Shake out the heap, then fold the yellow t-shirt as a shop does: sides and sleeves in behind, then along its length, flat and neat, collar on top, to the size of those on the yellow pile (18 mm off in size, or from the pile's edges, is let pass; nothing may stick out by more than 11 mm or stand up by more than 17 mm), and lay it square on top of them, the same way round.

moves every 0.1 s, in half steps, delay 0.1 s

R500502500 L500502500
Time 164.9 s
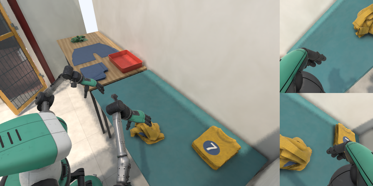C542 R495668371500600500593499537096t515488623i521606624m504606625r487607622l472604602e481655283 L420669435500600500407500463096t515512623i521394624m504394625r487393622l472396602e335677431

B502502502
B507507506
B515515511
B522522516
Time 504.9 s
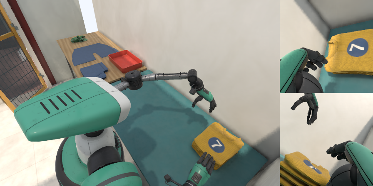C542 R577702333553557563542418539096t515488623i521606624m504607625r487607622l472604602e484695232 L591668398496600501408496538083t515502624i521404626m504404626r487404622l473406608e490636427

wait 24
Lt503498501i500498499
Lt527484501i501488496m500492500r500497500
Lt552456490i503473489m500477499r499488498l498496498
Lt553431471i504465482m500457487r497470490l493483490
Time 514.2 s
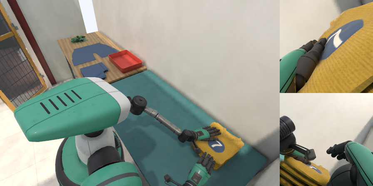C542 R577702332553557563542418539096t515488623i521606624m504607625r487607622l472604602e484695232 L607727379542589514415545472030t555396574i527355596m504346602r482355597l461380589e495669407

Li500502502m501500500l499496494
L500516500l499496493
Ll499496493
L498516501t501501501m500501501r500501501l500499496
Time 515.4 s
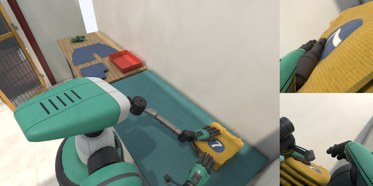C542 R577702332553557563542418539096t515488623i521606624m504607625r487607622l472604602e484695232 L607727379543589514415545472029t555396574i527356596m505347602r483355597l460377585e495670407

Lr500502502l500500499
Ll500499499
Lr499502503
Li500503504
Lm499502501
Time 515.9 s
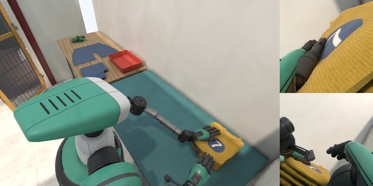C542 R577702332553557563542418539096t515488623i521606624m504607625r487607622l472604602e484695232 L607727379543589514415545472029t555396574i527356596m505346602r483355597l460377584e495670407

hold
L503506501500500500500
L500508500499500503500i500504504m500501501
L498514501i500503504
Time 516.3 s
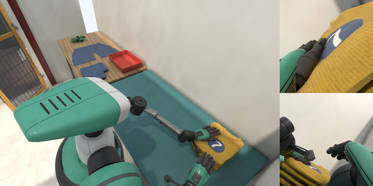C542 R577702332553557563542418539096t515488623i521606624m504607625r487607622l472604602e484695232 L607727379544589514416546472029t555396574i527357597m504348602r482355598l460377585e495670407

L498512501t501501501r500501501
L498508501
L498502501i500503503
L500498500i500502501m500499500
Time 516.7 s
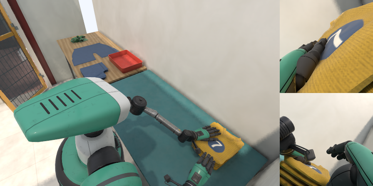C542 R577702332553557563542418539096t515488623i521606624m504607625r487607622l472604602e484695232 L607727379543589514415545472029t556397575i527357598m504348603r482356598l460377585e495670407

L500496500t501500500i500502501
L500492500
L500486500r500500499
L500484500t499499499i499500500m500500499r500499499
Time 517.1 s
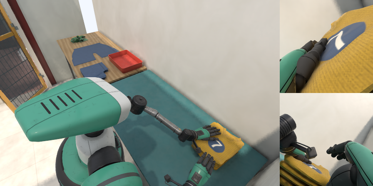C542 R577702332553557563542418539096t515488623i521606624m504607625r487607622l472604602e484695232 L607725379542590514415544472029t557397575i527359599m504346602r482356599l460377585e495669408

L501480502i500498498
L501478502m500500499
L500476500
L500476500
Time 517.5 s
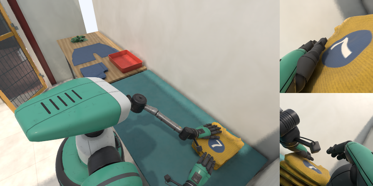C542 R577702332553557563542418539096t515488623i521606624m504607625r487607622l472604602e484695232 L607720379542590514415544472029t556396574i527357597m504347602r482355598l460377585e495667410

L500474500
L500476500e503480510
L500480500
L501484502
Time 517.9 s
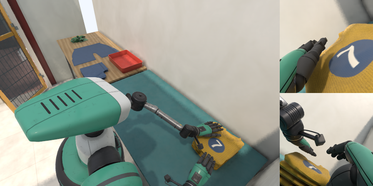C542 R577702332553557563542418539096t515488623i521606624m504607625r487607622l472604602e484695232 L607715379542590514415544472029t556396574i527357597m504347602r482355598l460377585e495664412

L501492502
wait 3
L499502498
L499500498500502500500
L498490501499504503500
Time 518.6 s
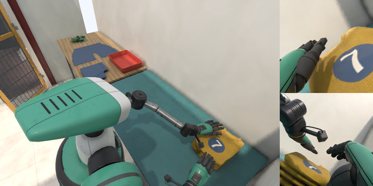C542 R577702332553557562542418539096t515488623i521606624m504607625r487607622l472604602e484695232 L607712379542590514415544472029t556396574i527357597m504347602r482355598l460377585e495663412

L495478507498508505500
L492464511499512507500
L489454514498514510500
L486444516496518513500
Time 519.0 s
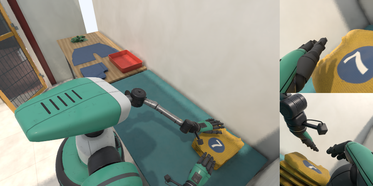C542 R577702332553557563542418539096t515488623i521606624m504607625r487607622l472604602e484695232 L606708380539591511412541476029t556396574i527357597m504347602r482355598l460377585e494660416

L482436518496522513500e482448545
L479434521498524514500
L477438525499524516500
L476442528499526516500
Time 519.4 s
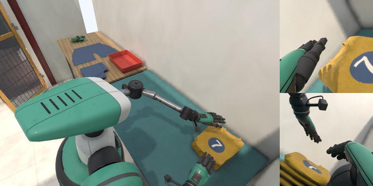C542 R577702332553557563542418539096t515488623i521606624m504607625r487607622l472604602e484695232 L602695384531595504405531490029t556396574i527357597m504347602r482355598l460377585e491650425

L477444529501526515500
L475446530502526517500
L473448531502526517500
L470450535501526515500
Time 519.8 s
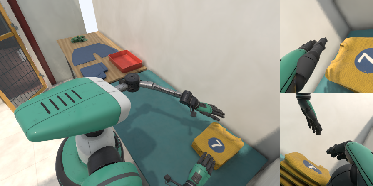C542 R577702332553557563542418539096t515488623i521606624m504607625r487607622l472604602e484695232 L596683390519598500402519509029t556396574i527357597m504347602r482355598l460377585e486642431

L470454535501524515500
L473460531500522513500
L478472527501518511500
L483480520502514508500
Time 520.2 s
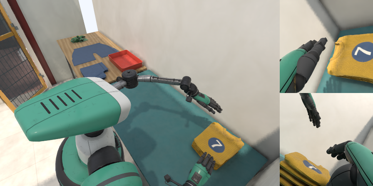C542 R577702332553557563542418539096t515488623i521606624m504607625r487607622l472604602e484695232 L589672397508600498404508527029t556396574i527357597m504347602r482355598l460377585e483639434

L488486513501508506500
L494496505500504504500
L498500501
hold
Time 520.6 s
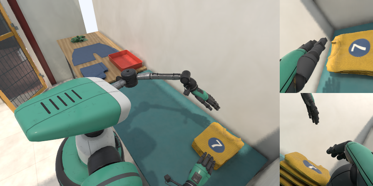C542 R577702332553557562542418539096t515488623i521606624m504607625r487607622l472604602e484695232 L587669400503600499406504534029t556396574i527357597m504347602r482355598l460377585e483637435

hold
hold
hold
hold
hold
L500502500
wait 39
Lt509507504i499504505m500502503
Lt522533520i498511512m500513512r501505505l501501502
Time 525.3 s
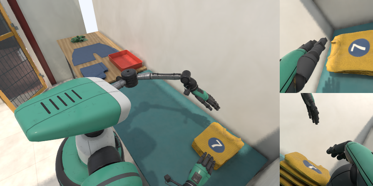C542 R577702332553557562542418539096t515488623i521606624m504607625r487607622l472604602e484695232 L587669400503600498406503534029t556396574i527357597m504347602r482355598l460377585e483637434

Lt514562538i496525521m500524518r503516514l503503505
Lt480585544i496527519m500537518r504523517l507510511
Lt442585530m500533511r504522514l510516514
Lt450555512i498514507m500521505r503523510l507512510
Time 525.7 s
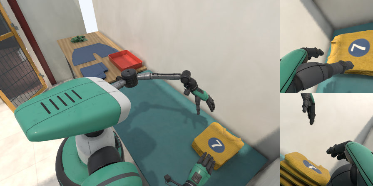C542 R577702332553557562542418539096t515488623i521606624m504607625r487607622l472604602e484695232 L587669400503600498406503534073t562470620i522384619m504380622r485375614l465383593e483637434

Lt467529499l504506505
Ll502503503
Lt493504498r500502501
L501504502500498500500t497492501i500506502m500506500r500507501l501506504
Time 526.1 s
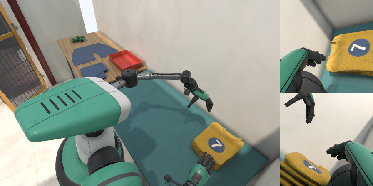C542 R577702332553557562542418539096t515488623i521606624m504607625r487607622l472604602e484695232 L587669400503600498406503534096t518511623i521394624m504393625r488393621l471394601e483637434

L504506503501496497500t498486501i500511501m500512500r500512500l501509505
L506510504501492497500t499484501i500512501m500512500r500512500e498492501
L509512504501490497500t500488500i500510499m500512500r500512500l501507503
L512514505500486496500t500489500i500510499m500512500r500513500l500509503
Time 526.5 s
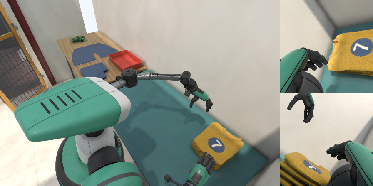C542 R577702332553557562542418539096t515488623i521606624m504607625r487607622l472604602e484695232 L588670400504600499405505530075t515496625i521407626m504405625r488406621l472403606e483637435

L514520506499484494500t500487500i500511500m500512500r500512500l500509503
L518522509499482494500t500487500i500513500m500512500r500512500l500509502
L518522509499482494500t500490500i500513500m500512500r500512500l500512501
L517520507499480494500t500491500i500512500m500512500r500512500l500511500
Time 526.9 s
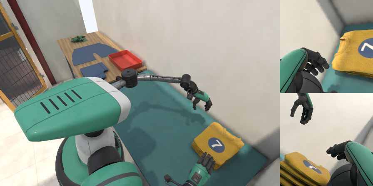C542 R577702332553557562542418539096t515488623i521606624m504607625r487607622l472604602e484695232 L592674402509600499402509516042t515480625i521423625m504423625r488423622l473417610e483638434

L517522507501480493500t500491500i500512500m500512500r500512500l500510499
L517522507501482493500t500490500i500511500m500512500r500511500l500510500
L517524507500482496500t500497499i500503500m500501500r500505500l500510500
L517524507500480496500t501485496i500508498m500504499r500503500l500509500
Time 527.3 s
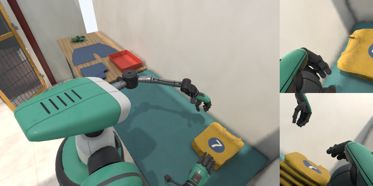C542 R577702332553557562542418539096t515488623i521606624m504607625r487607622l472604602e484695232 L596678404514599501401514504020t515471625i521436625m504436625r488436622l472429609e484639434

L517524507499482494500t500498500i500503500m500503500l500502500
L517524507501482493500t501492498i500506499m500504499l500502500
L517524507501480493500t500505502i500499501m500501501
L517524507501480493500t500496499i500503499m500502499
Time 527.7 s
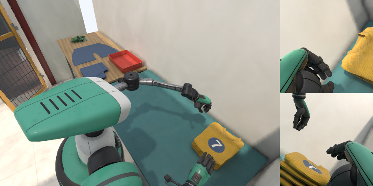C542 R577702332553557562542418539096t515488623i521606624m504607625r487607622l472604602e484695232 L600683405518598503402518489009t516463623i521441625m504438625r488438622l472435609e486641432

L518526504502482495500t501486495i500508497m500505498e513502485
L518526504502482495500t500503501i500498501m499500500
L521524505502482495500m500498501
L519526506502480495500t499510503i500494502
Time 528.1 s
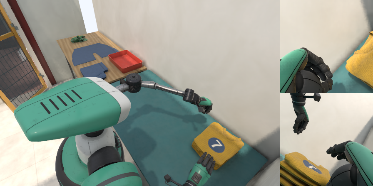C542 R577702332553557562542418539096t515488623i521606624m504607625r487607622l472604602e484695232 L604687407522597506406523476004t516461623i521442625m504440624r488438622l472436609e489642428

L521526505504480494500
L521526505504482494500
L518528504504482494500
L517530503504480494500
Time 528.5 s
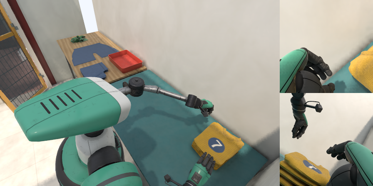C542 R577702332553557562542418539096t515488623i521606624m504607625r487607622l472604602e484695232 L609693408525596512412528462014t515467624i521438626m504438625r488438622l472436609e494646421

L516532501502480495500
L513532500502482495500
L513534500502484495500
L511536499503490496500
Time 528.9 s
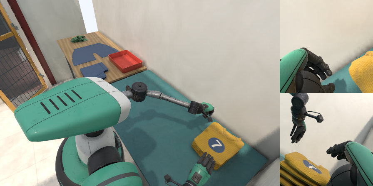C542 R577702332553557562542418539096t515488623i521606624m504607625r487607622l472604602e484695232 L613700409527595517419532450014t515467624i521438626m504438625r488438622l472436609e498650414

L511540499
L508540498
L507538496
L505530497
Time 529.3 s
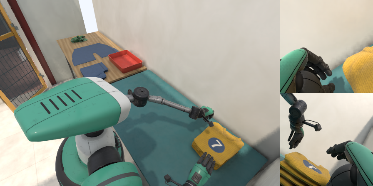C542 R577702332553557562542418539096t515488623i521606624m504607625r487607622l472604602e484695232 L614707408527594518420533449014t515467624i521438626m504438625r488438622l472436609e499654409

L504524498
L502514499
hold
hold
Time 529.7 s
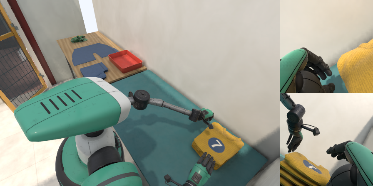C542 R577702332553557562542418539096t515488623i521606624m504607625r487607622l472604602e484695232 L615711408528594518420533449014t515467624i521438626m504438625r488438622l472436609e500656406

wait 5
L501504497
L503504492500498500500
L504504489
L504504491
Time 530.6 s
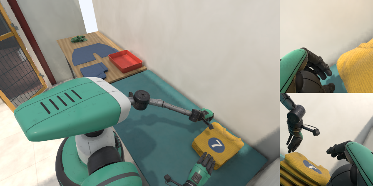C542 R577702332553557562542418539096t515488623i521606624m504607625r487607622l472604602e484695232 L615711407528594518421533449014t515467624i521438626m504438625r488438622l472436609e500657405

L505504493
L504502491
L504502491
L503502492498500501500
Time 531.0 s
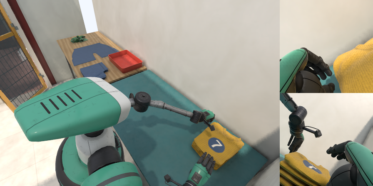C542 R577702332553557562542418539096t515488623i521606624m504607625r487607622l472604602e484695232 L616711405527594518421533449014t515467624i521438626m504438625r488438622l472436609e501657402

L504502491
L504502491
L504502491
L505502493
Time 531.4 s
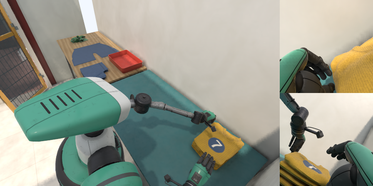C542 R577702332553557562542418539096t515488623i521606624m504607625r487607622l472604602e484695232 L617711403527595517420532449014t515467624i521438626m504438625r488438622l472436609e502657399

L504502491
L504502491
L505500493
L504502491
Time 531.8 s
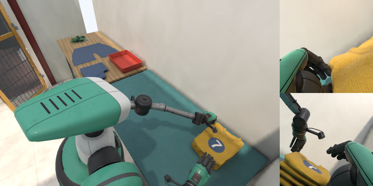C542 R577702332553557562542418539096t515488623i521606624m504607625r487607622l472604602e484695232 L618711402527595517421532448014t515467624i521438626m504438625r488438622l472436609e502657395

L505502493
L506502490
Lt502501500
hold
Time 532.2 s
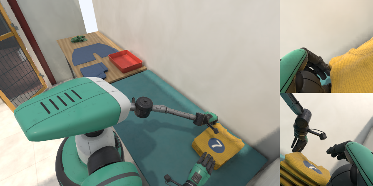C542 R577702333553557562542418539096t515488623i521606624m504607625r487607622l472604602e484695232 L619711400527595517421532448013t514467624i521438626m504438625r488438622l472436609e503657390

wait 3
Lt501501501
hold
hold
L498502505
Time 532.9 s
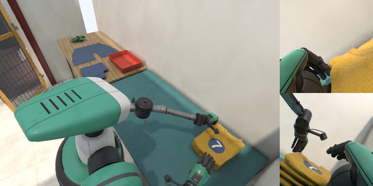C542 R577702332553557562542418539096t515488623i521606624m504607625r487607622l472604602e484695232 L619711400527595517421532449014t515467625i521438626m504438625r488438622l472436609e503657390

L496502509
L496502513502500499500
L494502514
L493500513t499500499
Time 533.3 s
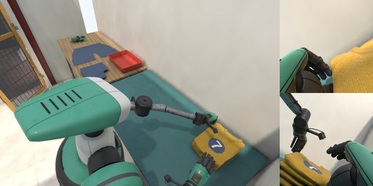C542 R577702332553557562542418539096t515488623i521606624m504607625r487607622l472604602e484695232 L619711402527594518421533449014t516468625i521438626m504438625r488438622l472436609e503657394

L495500512500502500500
L495500512
L493500513
L492500511
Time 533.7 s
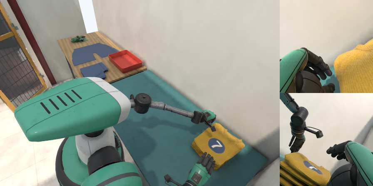C542 R577702332553557563542418539096t515488623i521606624m504607625r487607622l472604602e484695232 L617711404528594518420533450014t515468624i521438626m504438625r488438622l472436609e501657399

L492502511
L493502513
L494500510
L496500506
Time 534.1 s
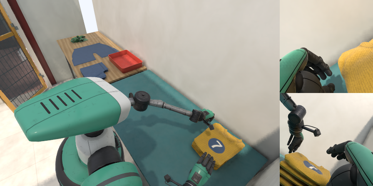C542 R577702332553557563542418539096t515488623i521606624m504607625r487607622l472604602e484695232 L616711407528594518420533449014t515468624i521438626m504438625r488438622l472436609e500657405

hold
hold
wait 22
R504496504499500503500t500508502i500492501m500495500r500495500l500497502
R512490510497500504500t500513502i500486501m500490500r500490500l500493504
